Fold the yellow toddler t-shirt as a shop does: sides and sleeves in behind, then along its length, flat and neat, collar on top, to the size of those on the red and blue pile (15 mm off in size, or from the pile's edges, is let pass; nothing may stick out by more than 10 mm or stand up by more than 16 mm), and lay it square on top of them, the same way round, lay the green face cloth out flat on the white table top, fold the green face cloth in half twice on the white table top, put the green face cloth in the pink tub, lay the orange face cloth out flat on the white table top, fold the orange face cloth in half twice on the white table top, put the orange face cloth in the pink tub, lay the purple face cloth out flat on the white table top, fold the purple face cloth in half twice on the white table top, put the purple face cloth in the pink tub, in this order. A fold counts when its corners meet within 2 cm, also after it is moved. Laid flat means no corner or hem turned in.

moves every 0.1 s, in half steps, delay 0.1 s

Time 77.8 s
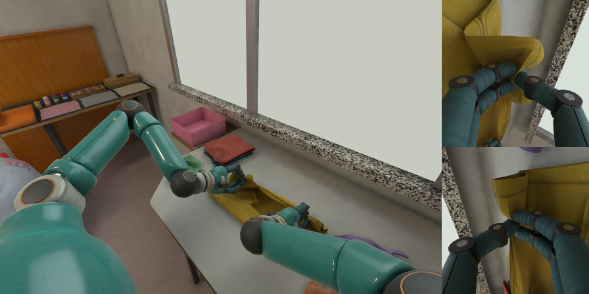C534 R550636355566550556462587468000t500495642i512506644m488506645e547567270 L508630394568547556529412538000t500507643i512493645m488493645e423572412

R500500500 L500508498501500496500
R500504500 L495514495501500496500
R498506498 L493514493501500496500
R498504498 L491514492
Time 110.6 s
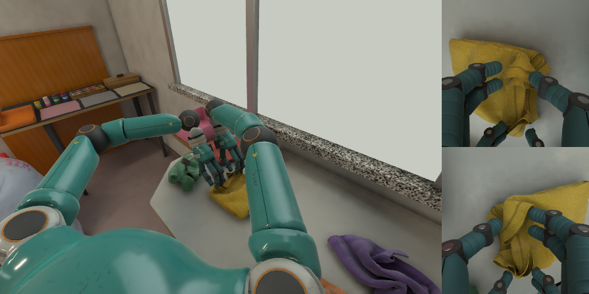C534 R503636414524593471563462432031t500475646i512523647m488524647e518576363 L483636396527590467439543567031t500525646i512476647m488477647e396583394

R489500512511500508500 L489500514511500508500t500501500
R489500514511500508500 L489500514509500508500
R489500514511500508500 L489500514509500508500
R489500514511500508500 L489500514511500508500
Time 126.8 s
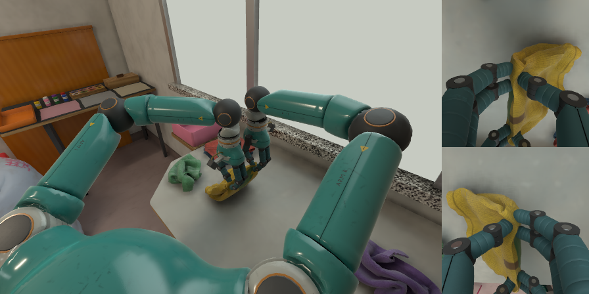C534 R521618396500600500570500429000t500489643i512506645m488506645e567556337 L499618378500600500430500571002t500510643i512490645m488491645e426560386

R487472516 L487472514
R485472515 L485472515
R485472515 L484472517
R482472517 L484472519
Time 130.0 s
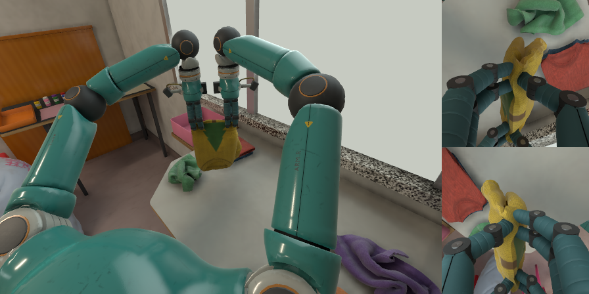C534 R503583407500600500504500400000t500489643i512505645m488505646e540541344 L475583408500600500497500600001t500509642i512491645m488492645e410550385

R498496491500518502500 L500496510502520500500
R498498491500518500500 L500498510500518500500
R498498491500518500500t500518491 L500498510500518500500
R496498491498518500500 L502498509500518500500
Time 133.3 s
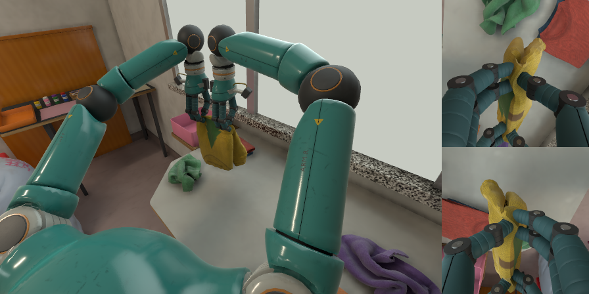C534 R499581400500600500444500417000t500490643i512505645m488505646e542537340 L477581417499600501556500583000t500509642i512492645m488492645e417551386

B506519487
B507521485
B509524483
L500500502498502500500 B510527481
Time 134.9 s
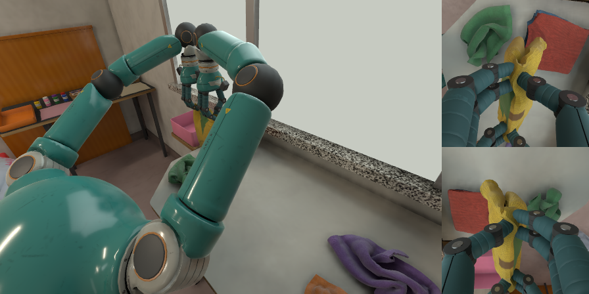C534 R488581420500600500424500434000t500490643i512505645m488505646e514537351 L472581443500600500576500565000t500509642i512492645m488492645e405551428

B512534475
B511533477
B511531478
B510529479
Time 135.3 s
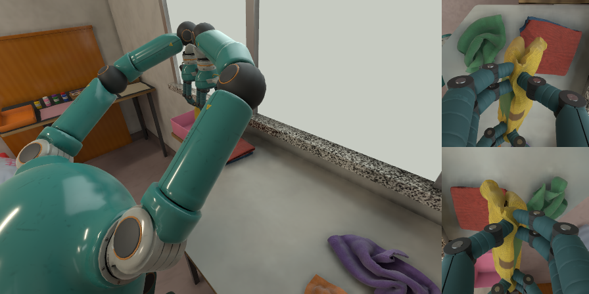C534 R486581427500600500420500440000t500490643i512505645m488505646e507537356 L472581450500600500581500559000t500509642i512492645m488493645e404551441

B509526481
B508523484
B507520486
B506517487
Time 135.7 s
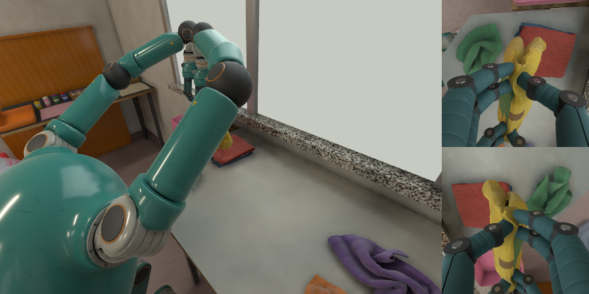C534 R485581432500600500416500445000t500490643i512505645m488505646e502537359 L472581456500600500584500554000t500509642i512492645m488493645e404551450

B504514490
B503511493
B502507495
hold
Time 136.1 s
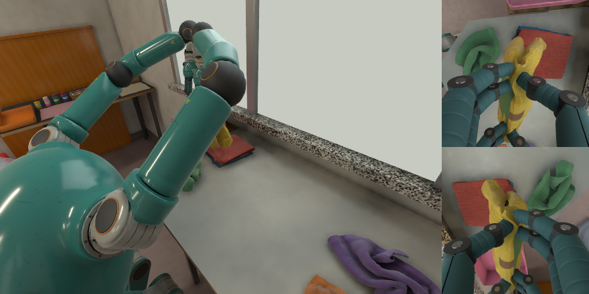C534 R485581434500600500415500448000t500490643i512505645m488505646e499537362 L472581459500600500586500552000t500509642i512492645m488493645e404551456

hold
hold
hold
hold
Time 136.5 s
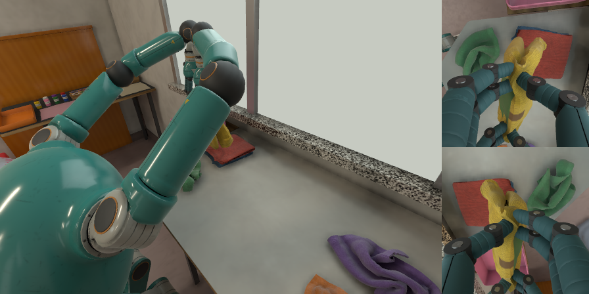C534 R485581434500600500414500448000t500490643i512505645m488505646e499537362 L473581459500600500586500551000t500509642i512492645m488493645e404551456

hold
hold
hold
hold
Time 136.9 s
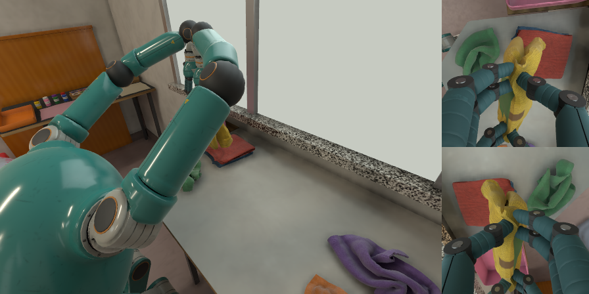C534 R485581434500600500414500448000t500490643i512505645m488505646e499537362 L472581459500600500586500551000t500509642i512492645m488493645e404551456

hold
hold
hold
hold
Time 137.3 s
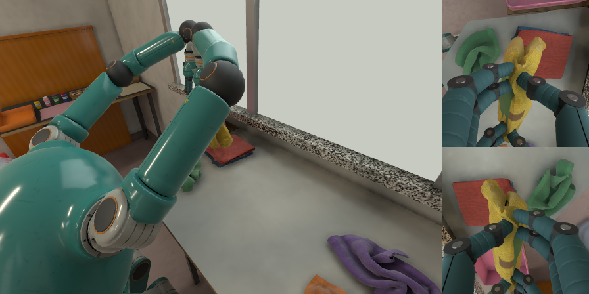C534 R485581434500600500414500448000t500490643i512505645m488505646e499537362 L472581459500600500586500551000t500509642i512492645m488493645e404551456

R498504500497500504500 L496506497497500504500
R495510497496500507500 L495510497496500507500e503500496
R493516496494498509500 L493516496494498509500e503498496
R493516495494498511500 L491516494494498511500e505498495
R491518496493498513500 L489520496493498513500e505504497
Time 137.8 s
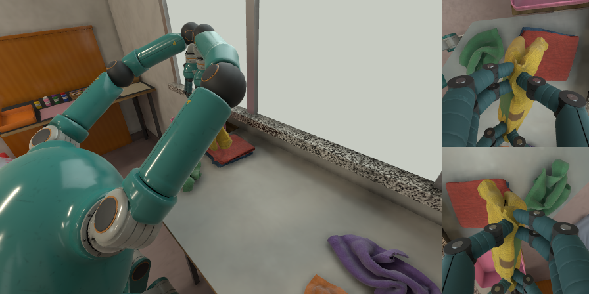C534 R484583434496600497415495448000t500490643i512505645m488505646e499538363 L471583458495600497585506552000t500509642i512492645m488493645e405551456

R489520494491500513500 L489520494491500513500e507504497
R489522494491498513500 L487522493491498513500e506506499
R489522494491498515500 L487522493491498513500e506506499
R491520494491498515500 L487522493491498515500e509508498
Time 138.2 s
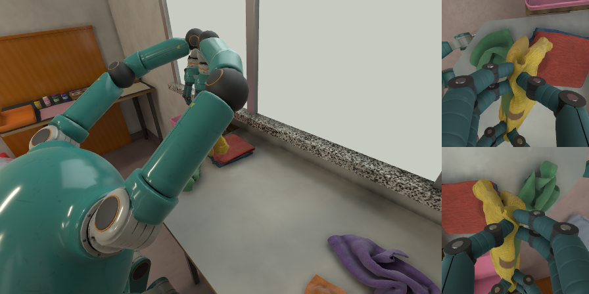C534 R481588432486599491417484447000t500490643i512505645m488505646e501542364 L468588457486599491584517552000t500509642i512492645m488492645e406552455

R491520496491498513500m500483491 L489522494493498515500e509512498
R491520496494500511500 L489522496493500513500e509508498
R491518494494500511500 L489520496494500511500e505500497
R493514495494498511500 L491514496494498509500e503498496
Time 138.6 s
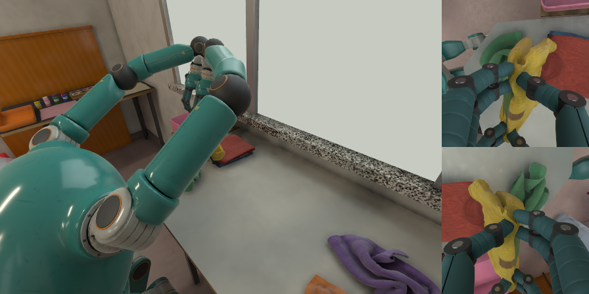C534 R479592431477596485419472448000t500490643i512505645m488505646e503546366 L466593456476596485581528552000t500509642i512492645m488492645e408554455

R495512497494498509500 L493512496495498507500e505498497
hold
L500502500500500502500
hold
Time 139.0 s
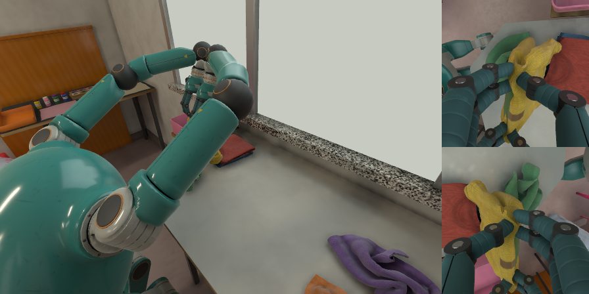C534 R478595430471594481422466448000t500490643i512505645m488505646e504548367 L464595455471594481579534551000t500509642i512492645m488492645e408553454

hold
L500500500
hold
hold
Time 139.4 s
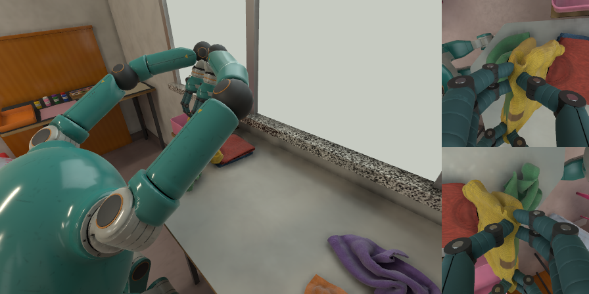C534 R477595430472594481422466448000t500490643i512505645m488505646e503548367 L464595455471594481579535551000t500509642i512492645m488492645e409553454

hold
hold
hold
hold
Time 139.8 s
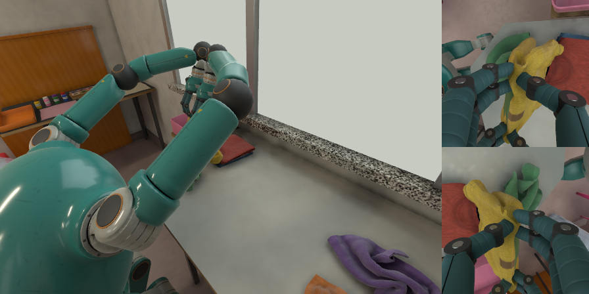C534 R477595430472594481422466448000t500490643i512505645m488505646e503548367 L464595455471594481579535551000t500509642i512492645m488492645e409553454

hold
hold
hold
hold
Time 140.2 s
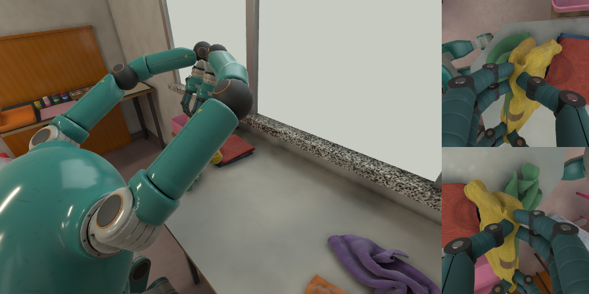C534 R477595430472594481422466448000t500490643i512505645m488505646e503548367 L464595455471594481579535551000t500509642i512492645m488492645e409553454

hold
R498502500 L498502500
R496506499 L496506499
R495510497 L495510497
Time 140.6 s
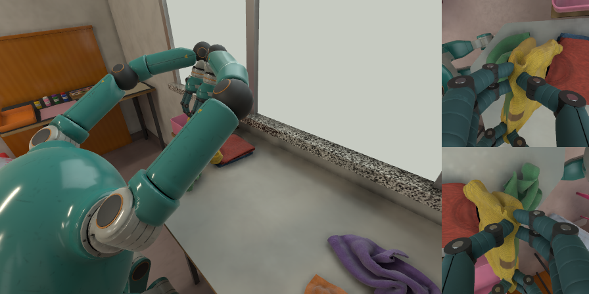C534 R477595430472594481422466448000t500490643i512505645m488505646e503548367 L464595455471594481579535551000t500509642i512492645m488492645e409553454

R495514497 L495514497
R496516499 L494516499
R498516500 L496516499
R500516500 L500516500
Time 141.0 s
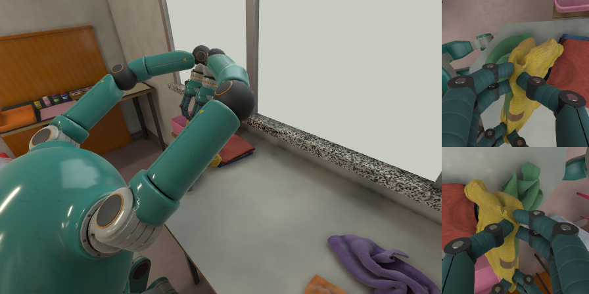C534 R476598430472594481422466448000t500490643i512505645m488505646e504549367 L463599454471594481579535551000t500509642i512492645m488492645e407554456

R504518503 L504518503
R507520504 L507520505
R511516506 L513516507
R515512509 L517510507
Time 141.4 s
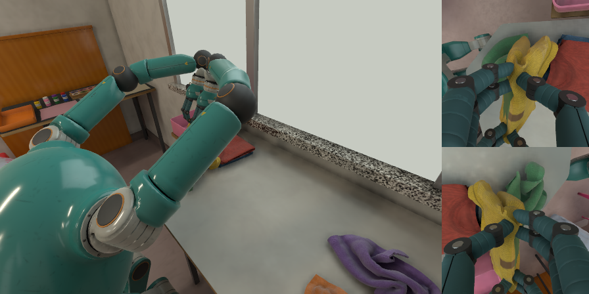C534 R477602430472594481422466448000t500490643i512505645m488505646e505550367 L464603455471594481579535551000t500509642i512492645m488492645e407556457

R518506510502500498500 L516506509500500498500
R520502512503500496500 L518502512503500496500
R520500512503502496500 L520500512503500496500
R520500512503500496500 L522500513503500496500
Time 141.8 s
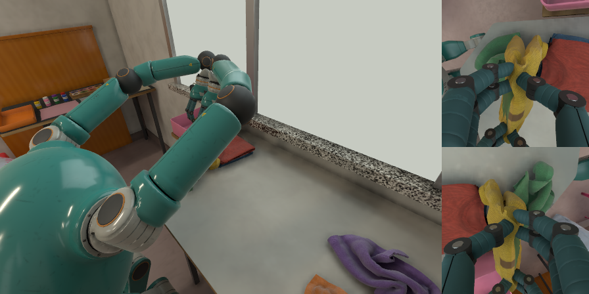C534 R481603433473595482421467448000t500490643i512505645m488505646e505552368 L468604457472594482579533552000t500509642i512492645m488492645e411558455

R522500513503500496500 L524500513503500496500
R522500514 L522500513503500496500
R522502513503500496500 L520502512503500495500
R520502512503500495500 L520502512503500495500
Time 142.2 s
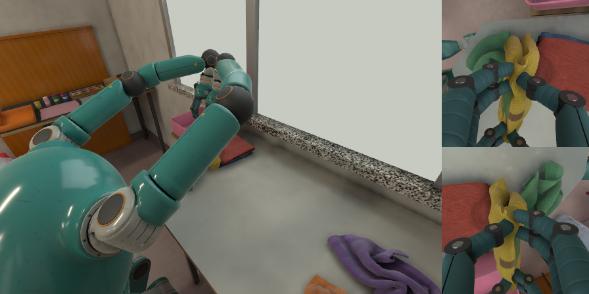C534 R486603436475595483420470448000t500490643i512505645m488505646e504553370 L472604460475595484580530552000t500509642i512492645m488492645e416559451

R518502512504500493500 L520500510503500495500
R518502510504500493500 L518502510504502493500
R516502509505500493500 L516504509505502493500
R515504509505500493500 L515502509505500493500
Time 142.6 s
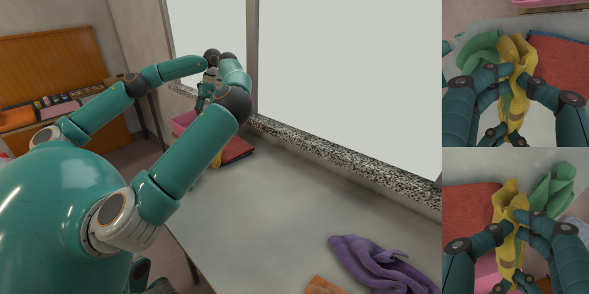C534 R490604438480597486419475447000t500490643i512505645m488505646e504553371 L477604463479597487581525553000t500509642i512492645m488492645e419560449

R515504509504500493500 L515502509504500493500
R513504509503500495500 L515502509503500495500
R511504508503500495500 L513504507503500495500
R511504506503502496500 L511504504
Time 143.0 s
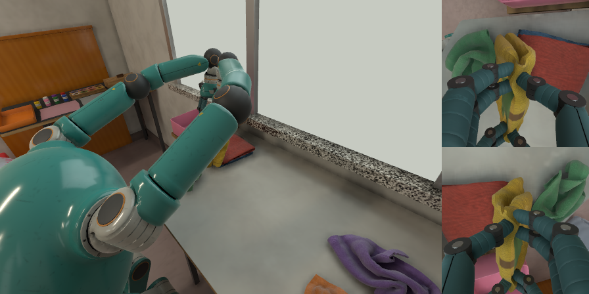C534 R493605440484598489418481446000t500490643i512505645m488505646e503553372 L480605465484598490582519553000t500509642i512492645m488492645e420561448

hold
hold
hold
hold
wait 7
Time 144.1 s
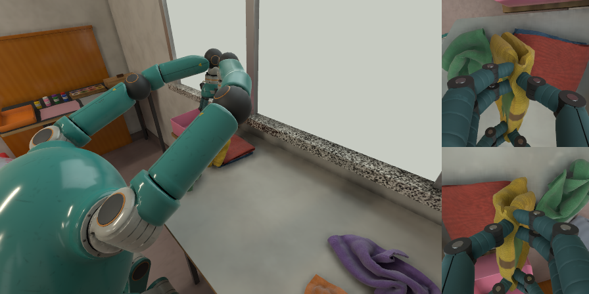C534 R494605441485598490418482446000t500490643i512505645m488505646e503553372 L481605465485598490583518553000t500509642i512492645m488492645e420561447

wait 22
R505500503503500496500 L505500503503500496500
R509502506505500493500 L509500506504500493500
R513502507506500491500 L511502506506500491500
R513504507506500491500 L515504509506500491500
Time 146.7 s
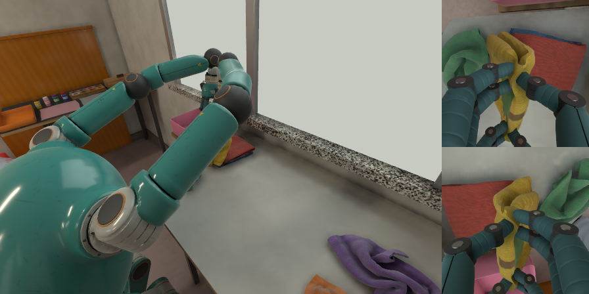C534 R496605442488599492417486446000t500490643i512505645m488505646e503553371 L482605466488599492583514554000t500509642i512492645m488492645e420561448

R515506509506500491500 L516504509506500491500
R516506509506500489500 L517506507506500489500
R516508509506500489500 L516506509507500487500
R518508512509500487500 L516506511507500487500
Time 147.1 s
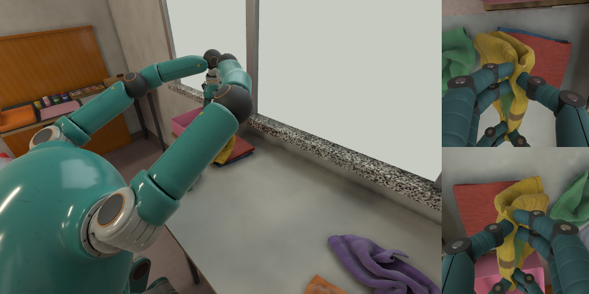C534 R499607444496600497417495445000t500490643i512505645m488505646e504552371 L486607468496600497584505554000t500509642i512492645m488492645e418560449

R518510512509500487500 L518510510509500487500
R518510510509500487500 L520510510509500487500
R518512510509500487500 L520510512509500485500
R518514512509502485500e499492494 L518512512509500485500
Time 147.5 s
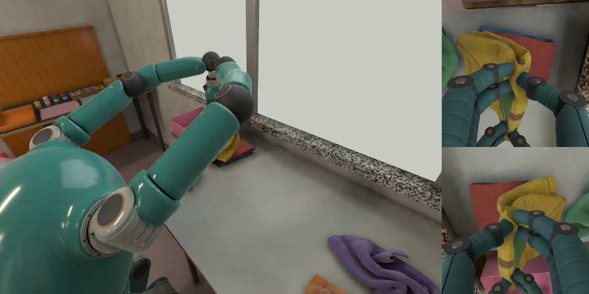C534 R503609446505600503417506445000t500490643i512505645m488505646e504552369 L490608471505600503584494554000t500509642i512492645m488492645e416560452

R518516512509502485500e499492496 L516514511509500485500
R518516512509500485500 L518514512509500485500
R518518510509500487500t500518491 L518516510509500487500
R516518509509500487500 L516516509507500487500
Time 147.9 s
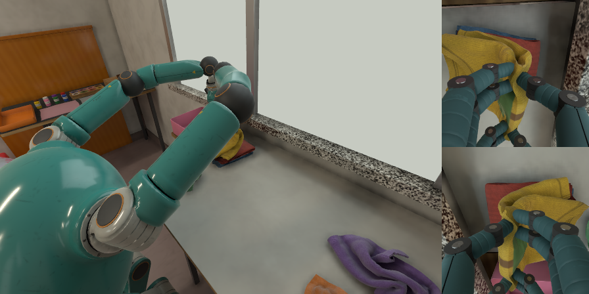C534 R508612449516598510418519446000t500490643i512505645m488505646e504551368 L494612473515598510582481553000t500509642i512492645m488493645e412560455

R516518509509500487500 L516518509507500487500
R515518509509500487500 L515518509509500487500
R515520507509502487500 L515518509509500487500
R515520507506500489500 L513518507507500487500
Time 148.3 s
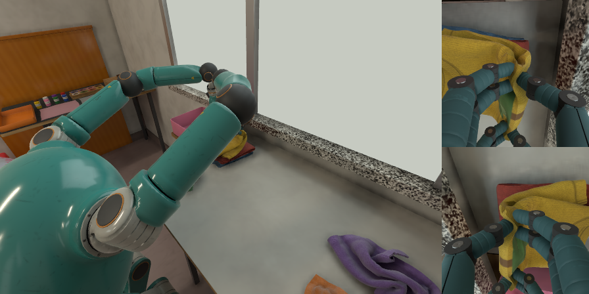C534 R511616451525596516420530447000t500490643i512505645m488505646e505551368 L498615475524596516580471552000t500509642i512492645m488493645e410561457

R513518509506500489500 L511518506506500489500
R511518506506500491500 L511516508506500491500
R509516506505500493500 L509514506504500493500e500498502
R507512504505500493500 L507512504504500493500e495498503
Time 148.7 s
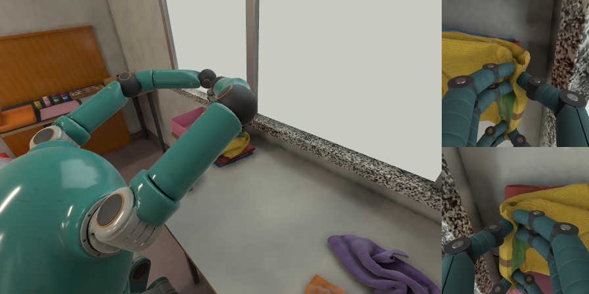C534 R514620453532593521423538449000t500490643i512505645m488505646e506552368 L501619477532593521578462550000t500509642i512492645m488493645e408562459

R504508503 Lt500483491
L502502500
hold
hold
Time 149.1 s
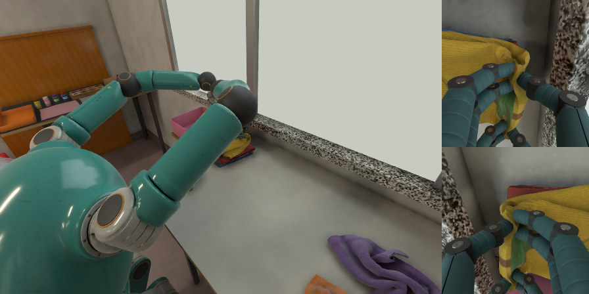C534 R515621453534591523424541450000t500490643i512505645m488505646e506552367 L501620477534592522577460550000t500509643i512492645m488493645e408562459

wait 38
R500500500497500504500 L498500500500500502500
R498500500497500505500 L498502500497500505500
R498502498495500507500 L500502500494500509500
R498502498494500509500 L498504500494500509500
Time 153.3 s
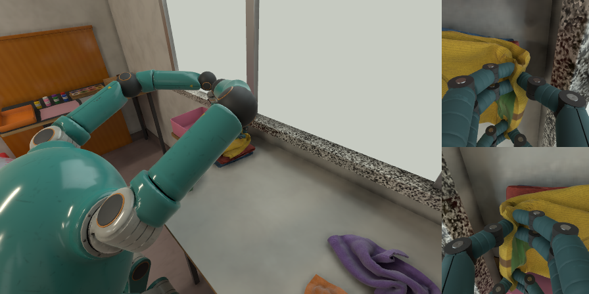C534 R515621453532592521423538449000t500490643i512505645m488505646e506553368 L501620477532592521577462550000t500509643i512492645m488493645e408563459

R496504499494500511500 L496504499494500509500
R496502499494500511500 L496504497494500511500
R496502497492500511500 L498504498493500513500
R496504497491500513500 L498506498493500513500
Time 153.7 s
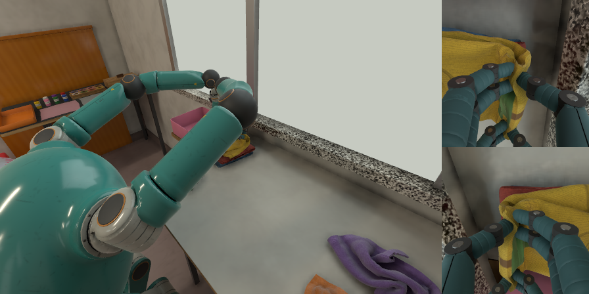C534 R514622453525595517420530447000t500490643i512505645m488505646e506555369 L500621477525595516580470552000t500509643i512492645m488493645e412565457

R496504497491500513500 L496506499491500513500
R498504498491500513500 L496504499491500513500m500515493
R496504497493500513500 L496504497493500513500
R496504497493500513500 L499506496493500513500
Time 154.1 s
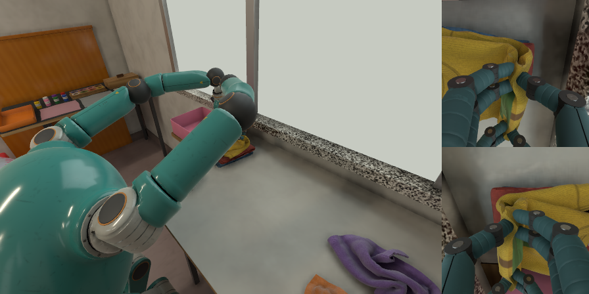C534 R513623452516598510418519446000t500490643i512505645m488505646e506558371 L500622476516598510582482554000t500509643i512492645m488493645e418568452

R496502497493500513500 L498506498493500513500i500514493
R496504499494500511500 L496504497494500511500
R498504500492500511500 L496504497494500509500
R498502498492500509500 L496502497495500505500
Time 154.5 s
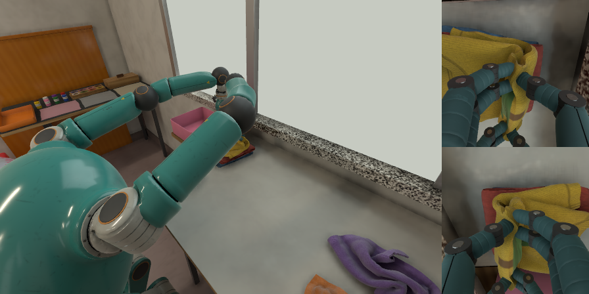C534 R512624451507600505417508445000t500490643i512505645m488505646e506561374 L499623476506600505584492554000t500509642i512492645m488493645e426572444

R498502498495500507500 L496502497497500504500e520514471
R498502500496500507500 Le515510476
hold
hold
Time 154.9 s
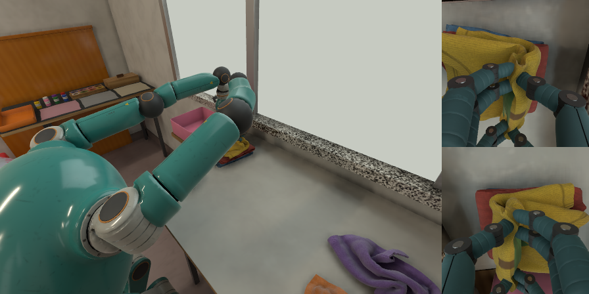C534 R511624451500600500417500445000t500490643i512505645m488505646e504563376 L498624475504600502584496554000t500509642i512492645m488492645e432576437

hold
L500500500
R500498500
R498492498 L498492498e491490513
R496484497 L495482497e481478525
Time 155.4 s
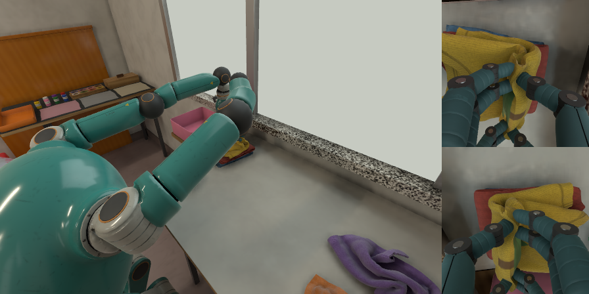C534 R511624451500600500417500445000t500490643i512505645m488505646e504563376 L498624475503600502584496555000t500509642i512492645m488492645e432576437

R495476497i500484492 L493476496
R493474496 L493474496
R493474495 L491474494
R491472494 L489472494
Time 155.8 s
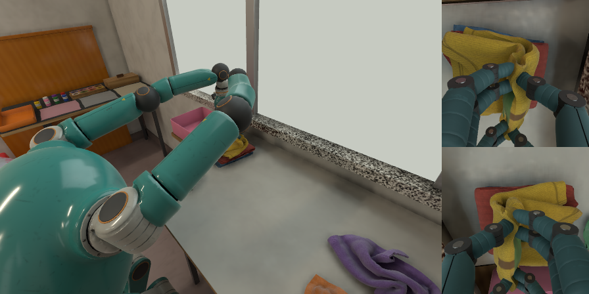C534 R510620450500600500417500445000t500490643i512505645m488505646e504561375 L497619474504600502584496555000t500509642i512492645m488492645e428571442

R489470494 L485470493
R487468491 L484470491
R485468491498500502500 L484470491497500504500
R482468490497500504500 L484468491497500505500
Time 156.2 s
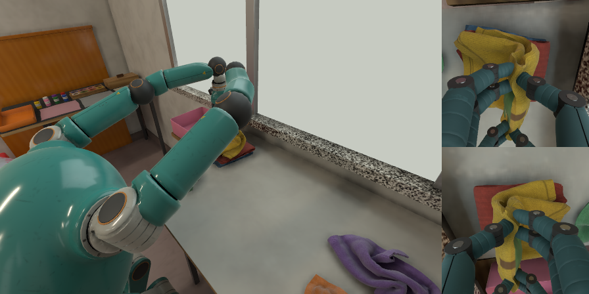C534 R508613449500600500417500445000t500490643i512505645m488505646e504557374 L494613473504600502584496555000t500509642i512492645m488492645e422565447

R480468488497500505500 L480470488497500505500
R480468488496500507500 L476470487497500505500
R476468487495500507500 L474470485497500505500
R474470485495500505500 L474472485495500505500
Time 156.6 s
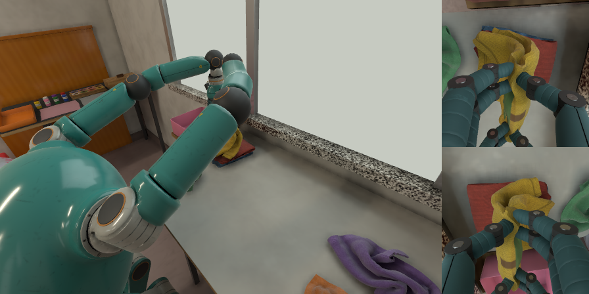C534 R504606446496600498417496445000t500490643i512505645m488505646e503554373 L490606470500600500584500555000t500509642i512492645m488492645e420561447

R474472485497500505500e494478491 L473474484495500505500
R474474485497500505500 L473476484497500505500
R475476483495500505500 L473478484496502507500
R474478485495500507500 L474482485496500507500
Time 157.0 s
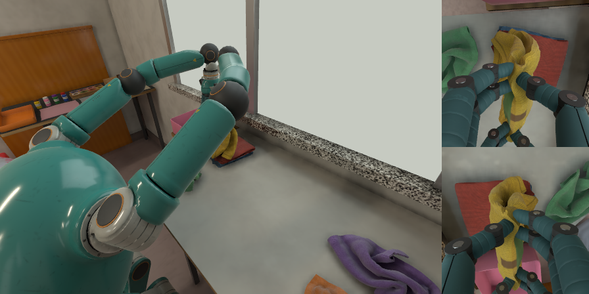C534 R498600443492600495417491445000t500490643i512505645m488505646e501550371 L484600466496600497584505555000t500509642i512492645m488492645e415557450

R474482485496500507500 L475484483495500507500
R475484483497500505500 L473484484495500505500
R475484483497500505500 L473486484497500505500
R476484485497500505500 L474488485497500505500
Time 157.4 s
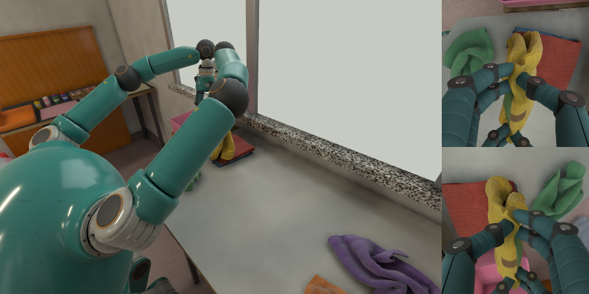C534 R492596439488599492417485446000t500490643i512505646m488505646e502548369 L478597463491599494583510554000t500509642i512492645m488492645e412554452

R478488486497500505500m500483491 L478490486497500505500
R480490486497500505500 L478492487497500505500
R482492488497500505500 L480494488497500505500
R484494491497500504500 L484494489497500504500
